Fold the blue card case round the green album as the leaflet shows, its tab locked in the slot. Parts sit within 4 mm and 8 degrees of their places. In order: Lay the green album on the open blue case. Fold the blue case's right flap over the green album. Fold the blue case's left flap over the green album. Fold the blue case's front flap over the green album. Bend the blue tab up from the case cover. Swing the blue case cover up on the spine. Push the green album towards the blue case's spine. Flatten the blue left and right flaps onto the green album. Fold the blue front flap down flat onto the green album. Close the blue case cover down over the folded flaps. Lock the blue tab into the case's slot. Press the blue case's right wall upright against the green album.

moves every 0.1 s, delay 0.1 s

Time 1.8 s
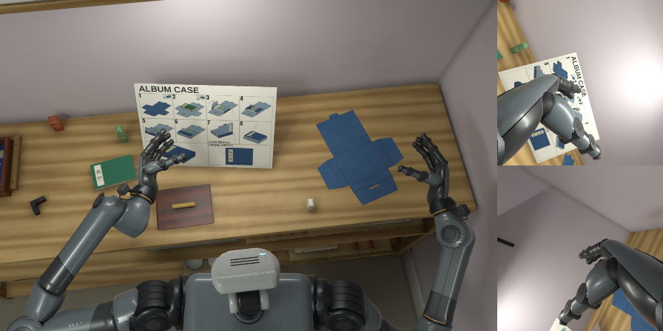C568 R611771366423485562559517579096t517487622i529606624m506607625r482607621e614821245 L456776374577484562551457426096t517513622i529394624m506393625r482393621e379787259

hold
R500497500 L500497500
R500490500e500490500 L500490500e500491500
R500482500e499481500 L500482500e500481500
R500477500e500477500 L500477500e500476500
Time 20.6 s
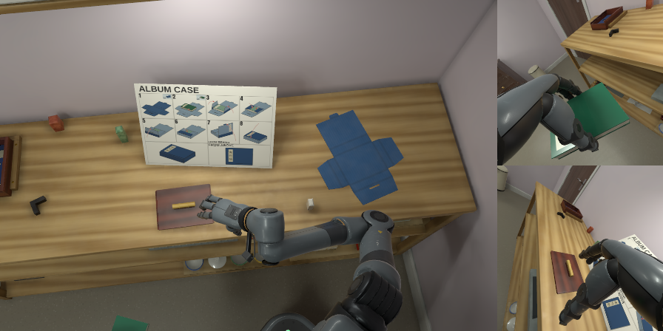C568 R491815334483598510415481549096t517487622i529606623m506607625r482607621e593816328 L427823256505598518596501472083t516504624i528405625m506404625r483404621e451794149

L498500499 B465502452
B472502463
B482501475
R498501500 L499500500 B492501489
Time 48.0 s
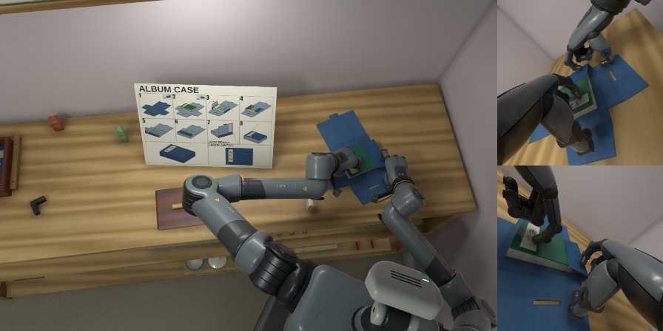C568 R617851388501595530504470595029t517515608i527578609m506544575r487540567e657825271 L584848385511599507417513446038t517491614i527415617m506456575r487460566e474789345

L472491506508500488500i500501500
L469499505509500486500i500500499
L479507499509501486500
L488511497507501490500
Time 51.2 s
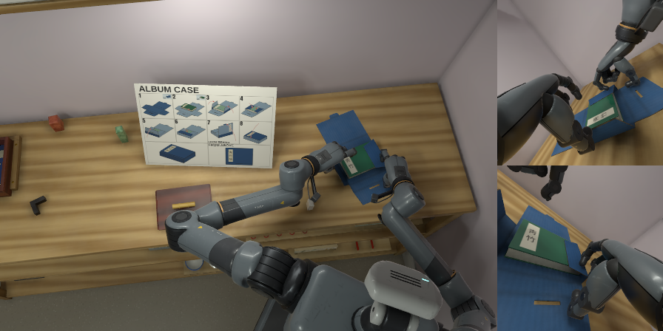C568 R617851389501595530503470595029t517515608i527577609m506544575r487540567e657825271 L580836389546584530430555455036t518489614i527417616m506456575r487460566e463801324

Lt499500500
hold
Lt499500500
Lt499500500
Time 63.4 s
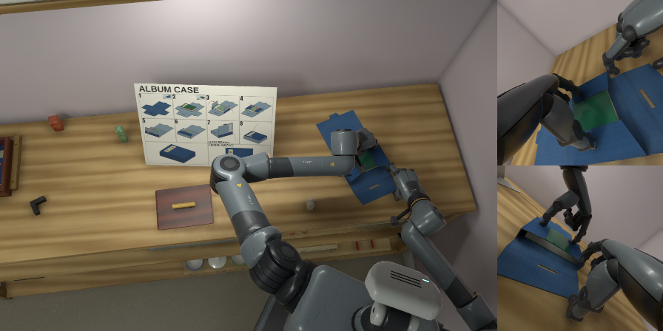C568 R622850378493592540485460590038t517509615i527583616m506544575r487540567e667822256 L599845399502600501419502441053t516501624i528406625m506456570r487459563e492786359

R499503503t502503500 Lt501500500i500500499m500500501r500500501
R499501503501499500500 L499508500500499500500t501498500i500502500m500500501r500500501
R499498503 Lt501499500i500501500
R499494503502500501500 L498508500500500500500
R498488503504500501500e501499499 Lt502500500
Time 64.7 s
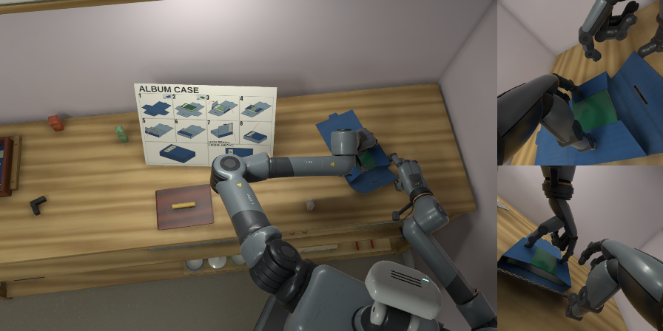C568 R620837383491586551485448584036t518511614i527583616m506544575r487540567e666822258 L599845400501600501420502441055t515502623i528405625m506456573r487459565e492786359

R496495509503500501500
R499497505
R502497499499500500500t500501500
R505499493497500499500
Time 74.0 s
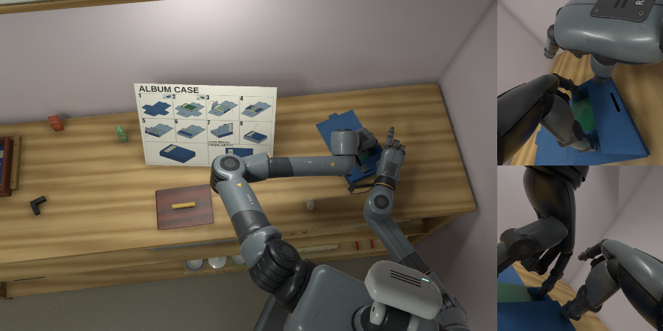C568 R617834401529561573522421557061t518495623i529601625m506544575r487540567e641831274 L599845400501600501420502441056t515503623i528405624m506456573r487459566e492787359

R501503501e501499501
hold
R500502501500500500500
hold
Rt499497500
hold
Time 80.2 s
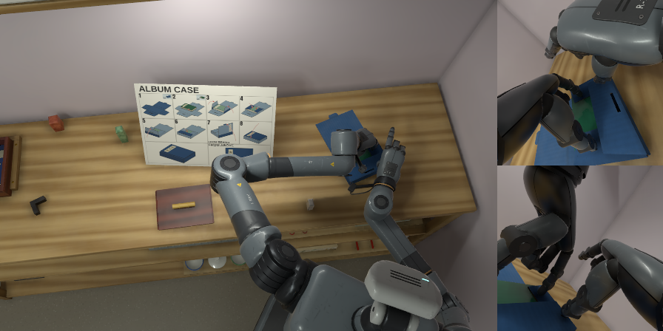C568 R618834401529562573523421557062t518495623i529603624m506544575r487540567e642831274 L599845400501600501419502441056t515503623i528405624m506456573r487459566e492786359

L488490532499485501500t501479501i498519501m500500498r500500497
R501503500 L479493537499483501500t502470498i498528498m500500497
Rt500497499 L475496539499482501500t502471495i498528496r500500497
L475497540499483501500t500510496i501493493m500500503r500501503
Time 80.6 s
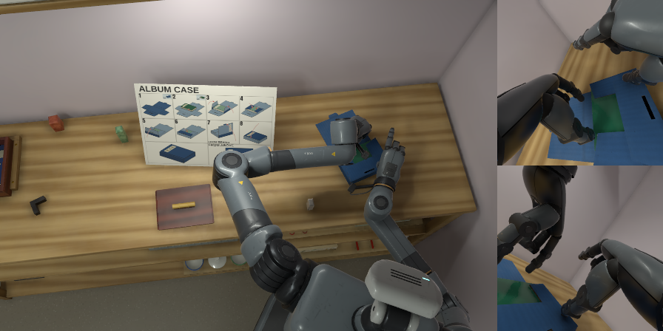C568 R618835401529562573523421557061t518496623i529603624m506544575r487540567e642831274 L593842411499600499434498425028t517484624i526422626m506456572r487459564e493784360

L477502537498484502500t499515490i501488487
Rt500497500 L479507533498484502500t499513487i502488487
L480510530499484501500t500497495i500499500m500500499r500499500
L481511529499484501500t499504499i500498499m500500501r500499500
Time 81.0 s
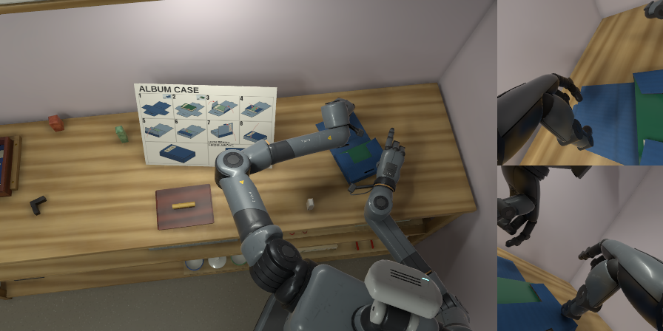C568 R618835401529562573523421557061t518496623i529603624m506544575r487540567e642831273 L583843428498600495455494411030t518486615i527422613m506456575r487460566e495784361

L486517523499484501500t500500496i500501497m500500501
L493520516500485501500t500498498i500505496m500500499r500500499
L498518508501491501500t500502499i500499498m500499500r500501501
L500512503501497500500t500501500i500499500m500500499
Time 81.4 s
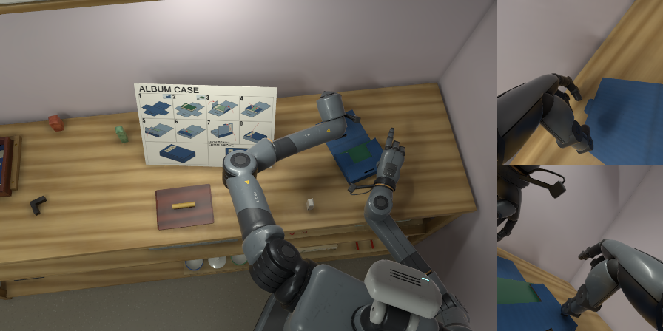C568 R618835401529562573523421557060t518497624i529603624m506544575r487540567e642831273 L577850438498600493477492403028t517485610i527424610m506456575r487459566e501788361

Rt499496499 L500506501t500495499i500505498m500500499r500500499
Lt500500497i500500498m500500501r500499500
Lt500499500i500501499m500500501
Lt500502498i500497500r500500501
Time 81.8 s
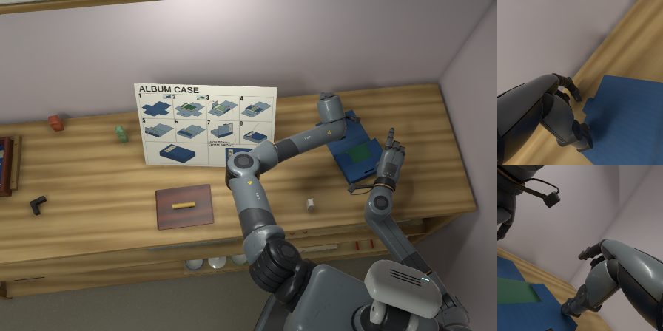C568 R618835401529562573523421557060t518497623i529603624m506544575r487540567e642831273 L577853439499600493480493402025t517482610i526427609m506456574r487460566e502790361

Rt499495499
hold
L500500500
hold
L500500500
L500500500
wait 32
Rt498496499
hold
hold
hold
hold
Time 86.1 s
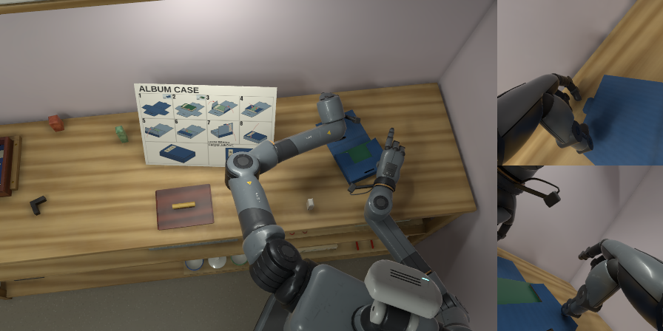C568 R617835401529562573523421557061t518496623i529603624m506544575r487540567e642831274 L577853438499600493480493402028t517484608i527424609m506456575r487459567e501789361

R501503501 L500504501
L500507501e502499501
Rt499495499 L500508501
L500506501
L502504497
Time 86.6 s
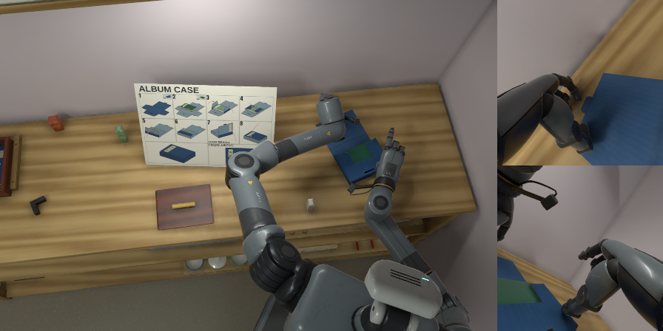C568 R617835401529562573523421557060t518497623i529603624m506544575r487540567e642831274 L577855439499600493480493402028t517484608i527424609m506456575r487459567e502789361

L503502494i500499500
Rt500495499 L503502493
L503502493
hold
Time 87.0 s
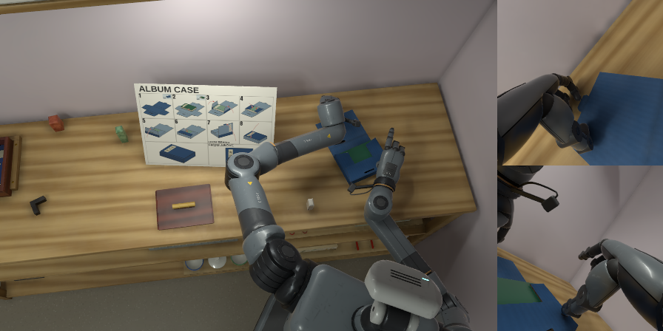C568 R617835401529562573523421557060t518497623i529603624m506544575r487540567e642831274 L577855437499600494480494402028t517484608i527423609m506456575r487459567e501790361

L502502497
L502502498
hold
Li500503500
hold
Li500504500
hold
L502502498502500500500i500505500
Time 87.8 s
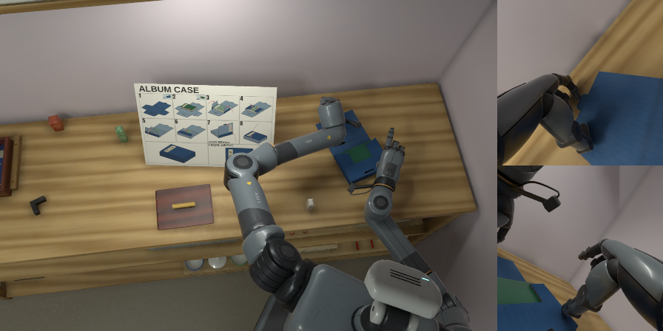C568 R617835401529562573523421557061t518496623i529603624m506544575r487540567e642831274 L577855436499600494480494402029t517484608i527421609m506456575r487459567e501790361

Rt501495499 L502501496508500499500
L502500495511501498500
L503499496511501498500i500505499
L504499496510501498500
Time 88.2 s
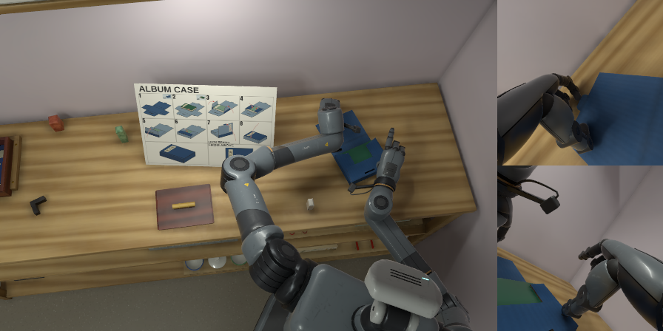C568 R618835401529562573523421558061t517496623i529603624m506544575r487540567e642831273 L577855435500600503481503402029t517484608i527422610m506456575r487459567e498792359

L504500495508501498500i500505498
L504500494505501499500
Rt502495499 L504501494
L504502494499501500500
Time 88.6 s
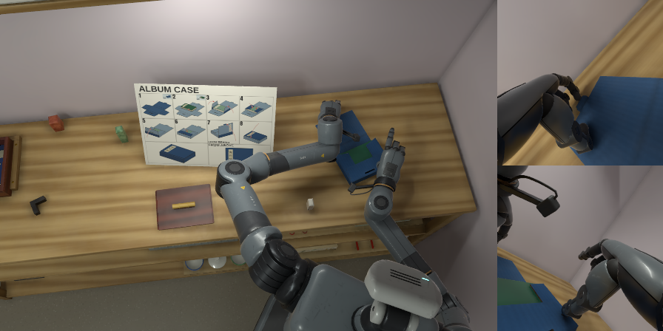C568 R618835401529562573523421558061t517496623i529603624m506544575r487540567e642831273 L578854434503599515481515403028t517484608i527423609m506456575r487459567e495794357

L503502495497501500500
L502502496495500501500i500502499
L502503498493500501500i500501499
L502503499492500501500
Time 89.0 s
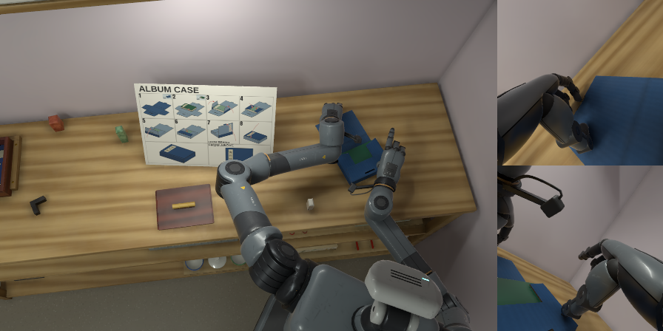C568 R618835401529562573523421558061t518496623i529603624m506544575r487540567e642831273 L579854432502599511480512403027t517484608i527425608m506456575r487459567e495793357

Rt502496499 L501503500492500502500i500499501
L501500502496500501500
L500494505506500499500t500501500i500498501
L502490510508500499500i500498501e498497501
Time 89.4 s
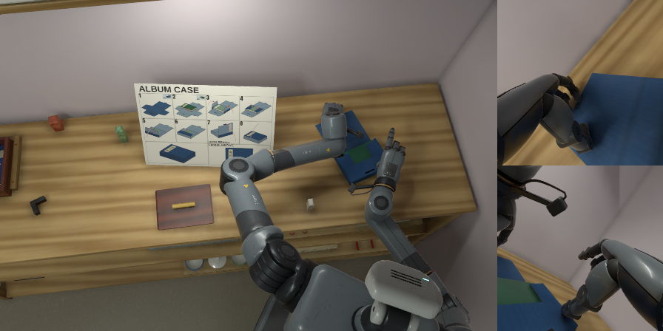C568 R618835401529562573523421557061t518496623i529603624m506544575r487540567e642831273 L580855431501600502480502402027t517484608i527426608m506456575r487459567e498792359

L507491515498500501500e514492508
R500503501 L513494517490500502500e527491512
L516502513488500502500i500499500
R500503501 L513506508491500501500
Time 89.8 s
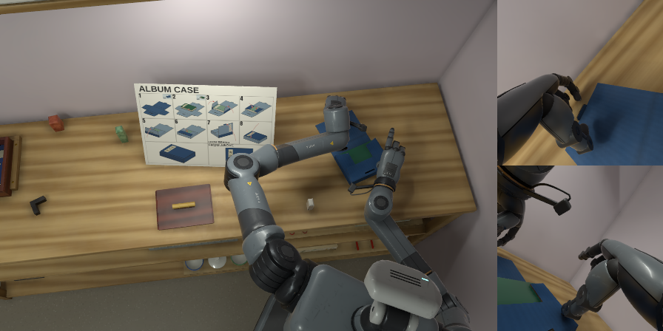C568 R618835401529562573522421557061t518496623i529603624m506544575r487540567e642831273 L583852437500600501480501402028t517485608i527424609m506456575r487459567e503790361

hold
hold
hold
hold
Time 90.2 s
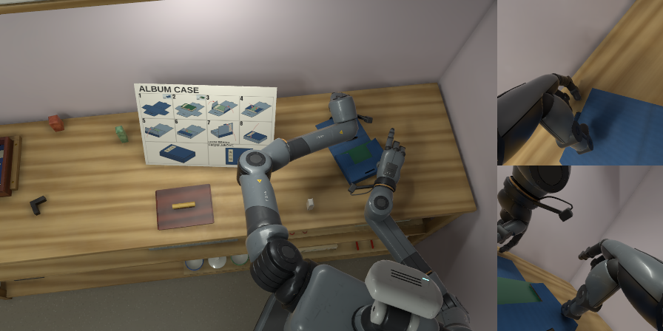C568 R618835401529562573523421558060t518497623i529603624m506544575r487540567e642831273 L586853439499600493480493402029t517485608i527423609m506456575r487459567e509790363

hold
hold
hold
hold
hold
hold
hold
hold
hold
hold
hold
hold
hold
hold
hold
hold
Rt501495499
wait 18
L500504500
R500504501t500495499 L499506500
L499507500
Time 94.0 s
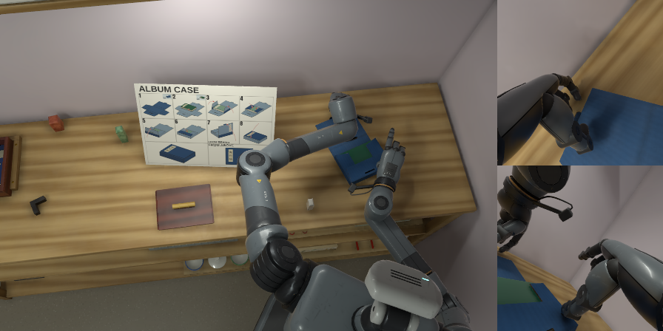C568 R618835401529562573523421557061t518496622i529603624m506544575r487540567e642831273 L586853438499600493480493402029t517485608i527423609m506456575r487459567e509790363

Rt500495500 L500506500
L502505497
L503502494
L503502493
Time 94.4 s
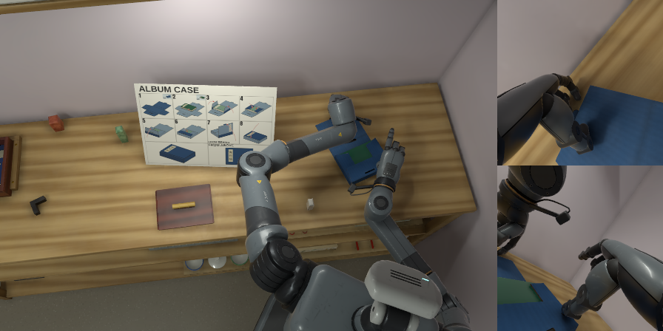C568 R618835401529562573523421557060t518497623i529603624m506544575r487540567e642831273 L586855438499600494480493402029t517485608i527423609m506456575r487459567e509791363

L503502494
hold
Li500503500
Rt502494498 Li500504500
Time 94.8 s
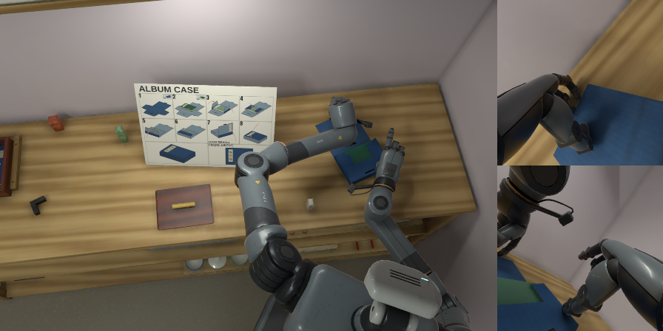C568 R617835401529562573522421558059t517498624i529603624m506544575r487540567e642831273 L586855436499600494481494402030t517485608i527420609m506456575r487459567e508791362

Li500505500
hold
Rt502494499 Li499506500
hold
Rt503494499
Li499506499
Li499507499
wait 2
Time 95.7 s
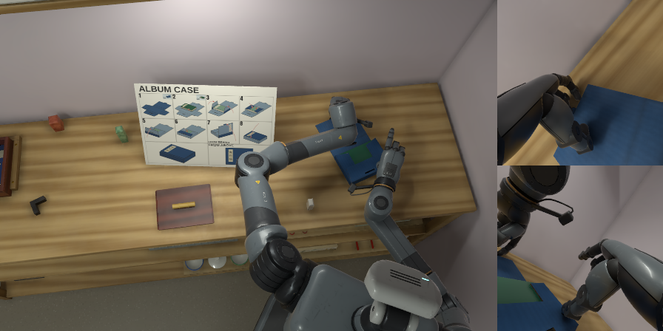C568 R618836401529562573522421558060t518497622i529603624m506544575r487540567e642831273 L586855436499600494481494402029t517485608i527422609m506456575r487459567e508791362

Li499507499
Rt503495500
Li499508498
hold
L504500497
L504494497498501501500
L504487498
L504482497497501500500
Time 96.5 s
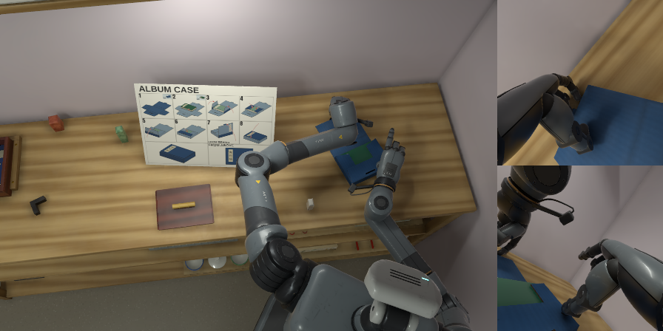C568 R618836401529562573522422558059t518498623i529603624m506544575r487540567e642831273 L586854436498600493482493402029t517485608i527423609m506456575r487459567e509791363

L505480494496501500500
L506478493496501500500
L507478491496501501500
L507477489496501501500e500487504
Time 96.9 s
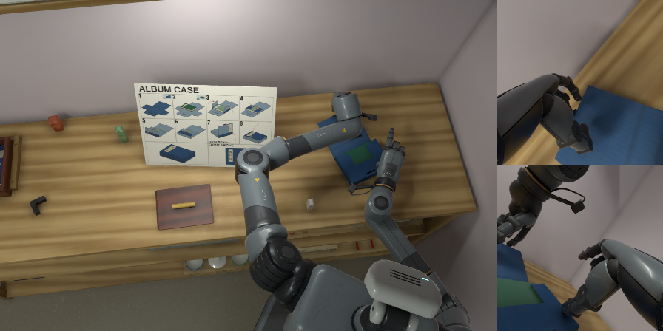C568 R618836401529562573522421558059t518498623i529603624m506544575r487540567e642831273 L587845435498599489482489402028t517485608i527424609m506456575r487459567e508787364

L508478487496501501500i500505499
L508479485495501501500i500503499
L508479485495501501500
L509481485496501501500i500501500
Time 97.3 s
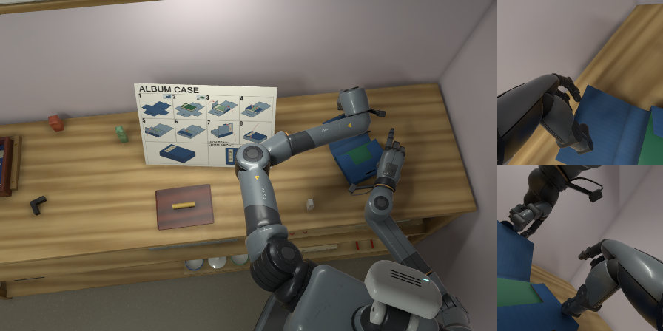C568 R618836401529562573523421558059t519498623i529603624m506544575r487540567e642831273 L589835430497599484482483403027t517485608i526427608m506456575r487459567e508782365

L509483485496501500500i500499500
L508485485496500500500
L506490488497500501500i500498501
L504495494i500498501
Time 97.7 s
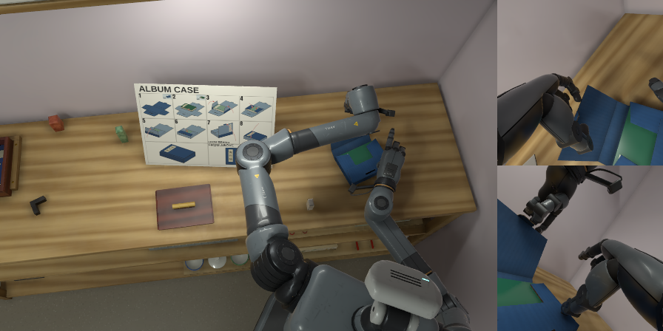C568 R618836401529562573523421558059t519498623i529603624m506544575r487540567e642831273 L593828422496598478482478404027t517485608i526426608m506456575r487459567e509780366

Rt501494499 L501499502
L496499512i500499500
L492503522501500500500i500499500
L489515529
